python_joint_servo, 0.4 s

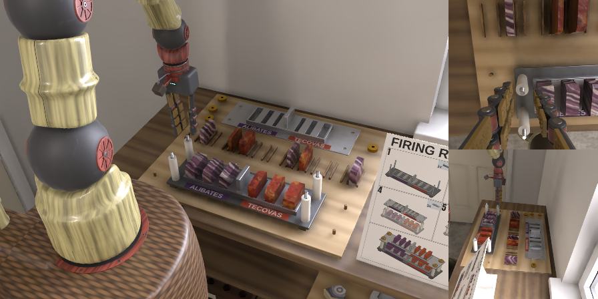R joints -13 16 39 98 0 26 15, 520 111 154, 1 0 -100, -4 -100 0, 29. Torso joints 325. Base. Camera -388 -516 956, 67 38 -63, 44 -90 -8
arm.servo_j([-0.223, 0.280, 0.685, 1.705, -0.008, 0.457, 0.265])
arm.gripper.move(0.029)
torso.move(0.325)
base.move(0.000, 0.000, 0.000)

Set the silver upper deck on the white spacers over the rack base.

arm.servo_j([-0.119, 0.375, 0.624, 1.573, -0.004, 0.563, 0.159])
